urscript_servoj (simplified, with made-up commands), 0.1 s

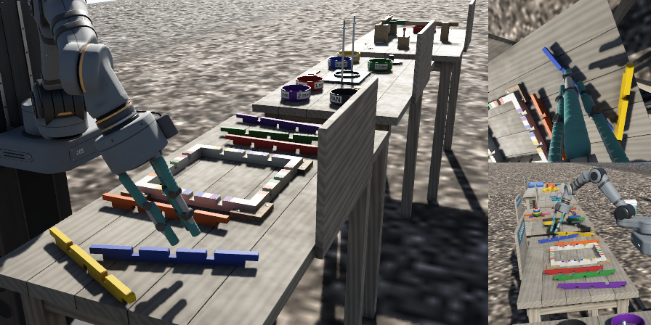R joints 36 2 31 90 15 55 -90, 621 -304 69, 43 13 -89, 30 -95 1, 32. Torso joints 618. Base. Camera 1056 -982 492, -40 84 -36, 91 42 -2
servoj([0.6368, 0.0424, 0.5412, 1.5700, 0.2683, 0.9659, -1.5641])
rq_move(192)
set_torso([0.618])
set_base([0.000, 0.000, 0.0000])

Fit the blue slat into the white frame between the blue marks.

servoj([0.6303, 0.0426, 0.5439, 1.5786, 0.2773, 0.9497, -1.5608])
set_base([0.000, 0.000, 0.0001])
